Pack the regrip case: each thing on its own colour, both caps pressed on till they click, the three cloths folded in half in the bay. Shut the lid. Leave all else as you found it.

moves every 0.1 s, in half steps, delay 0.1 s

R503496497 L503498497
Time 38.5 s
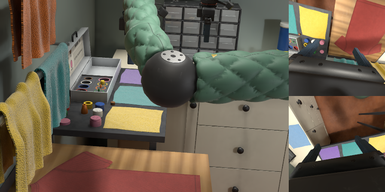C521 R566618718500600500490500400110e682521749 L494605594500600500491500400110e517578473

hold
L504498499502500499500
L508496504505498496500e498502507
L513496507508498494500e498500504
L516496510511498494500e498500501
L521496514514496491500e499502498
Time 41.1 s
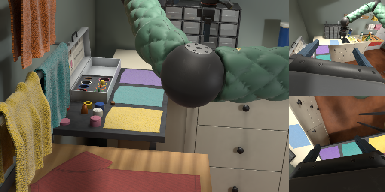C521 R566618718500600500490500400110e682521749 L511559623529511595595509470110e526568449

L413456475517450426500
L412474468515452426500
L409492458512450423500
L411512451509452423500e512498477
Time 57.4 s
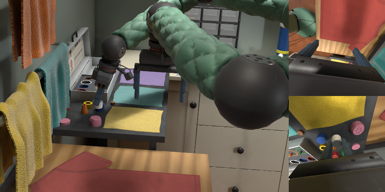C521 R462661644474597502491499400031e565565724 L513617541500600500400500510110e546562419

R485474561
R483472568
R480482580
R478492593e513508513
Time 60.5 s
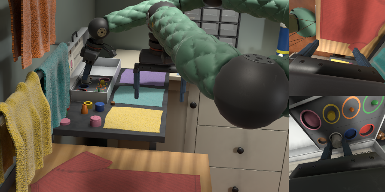C521 R443663707474597503490500400031e576572735 L513617541500600500400500510110e546563419

R503510497
R503508497
R502508499
R502504499
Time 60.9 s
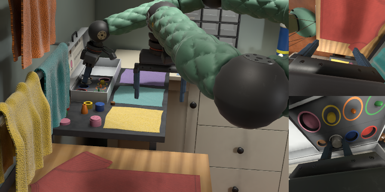C521 R443666707474597503490500400031e576574735 L513617541500600500400500510110e546563419

R503500497500500500510
hold
hold
hold
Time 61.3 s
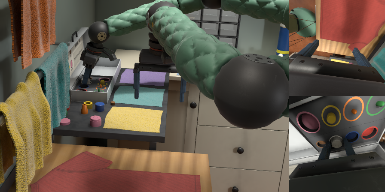C521 R443667707475597503490500400041e576574735 L513617541500600500400500510110e546563419

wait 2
R503478497e488496489
R506462498e491490492
R506450498e492488494
R508454494500500500505e492492494
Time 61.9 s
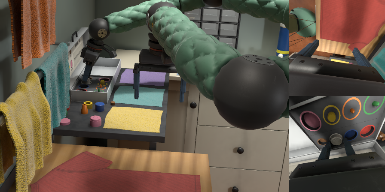C521 R444663707474597503490500400041e577572735 L513617541500600500400500510110e546563419

R512464477e491490492
R518474459
R521476450
R524480444
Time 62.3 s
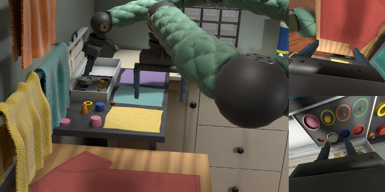C521 R446656702474597503491500400046e578568736 L513617541500600500400500510110e546562419

R527488434
R531498424e480498485
R531504418e479500484
R531504415e478498482
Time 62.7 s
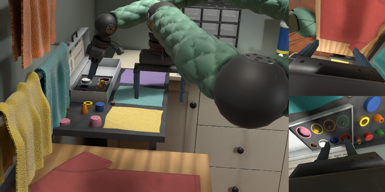C521 R453655686474597503490500400046e578566736 L513617541500600500400500510110e546562419

R533506414e472500479
R533504414e472502479
R533504417e472504479
R531508421e471504477
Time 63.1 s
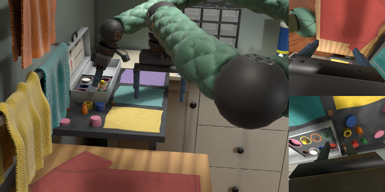C521 R459657671474597503490500400046e576565734 L513617541500600500400500510110e546563419

R522518441
R511530463
R507538474
R505538478
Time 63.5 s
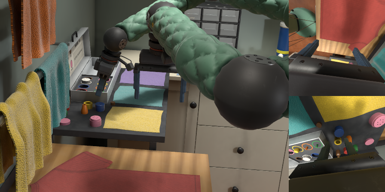C521 R462663659475597503490500400046e572567731 L513617541500600500400500510110e546563419

R503522485
R502506493
hold
R504496499
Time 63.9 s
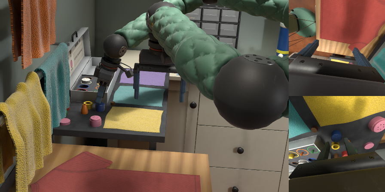C521 R462667657474597503490500400046e571569730 L513617541500600500400500510110e546563419

hold
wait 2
R501498502
hold
hold
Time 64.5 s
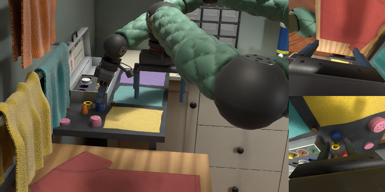C521 R462667657474597503490500400046e571569730 L513617541500600500400500510110e546563419

hold
R502508499
R502520499e484512487
R502528499e483514485
R502524499
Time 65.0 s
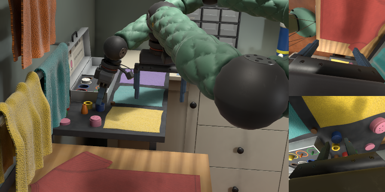C521 R463669657475597502490500400046e570570729 L513617541500600500400500510110e546563419

R503516500
hold
hold
R503496500500500500497
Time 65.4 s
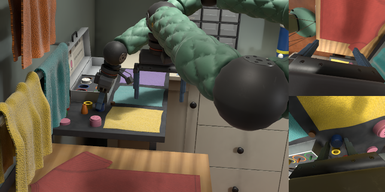C521 R462673657475597503490500400046e569571729 L513617541500600500400500510110e546563419

hold
R502496499
R502496499500500500497
hold
